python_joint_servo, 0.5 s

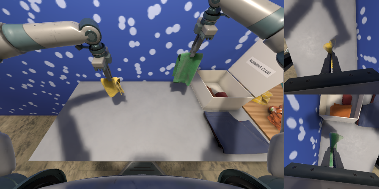R joints 102 41 -80 82 90 -101 -50, 710 -306 416, 17 0 -98, -98 -1 -17, 11. L joints 106 42 -96 112 95 -87 -19, 588 198 321, 14 0 -99, 99 1 14, 7. Torso joints 749. Base. Head 0 49. Camera 135 1 691, 66 0 -75, 0 -100 0
right.servo_j([1.783, 0.723, -1.402, 1.437, 1.571, -1.764, -0.865])
right.gripper.move(0.011)
left.servo_j([1.849, 0.731, -1.681, 1.960, 1.652, -1.515, -0.338])
left.gripper.move(0.007)
torso.move(0.749)
base.move(0.000, 0.000, 0.000)
head.move(0.002, 0.850)

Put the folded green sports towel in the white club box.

right.gripper.move(0.007)
left.servo_j([1.849, 0.732, -1.681, 1.961, 1.651, -1.515, -0.340])
left.gripper.move(0.004)
base.move(0.002, -0.149, 0.004)
head.move(0.002, 0.849)
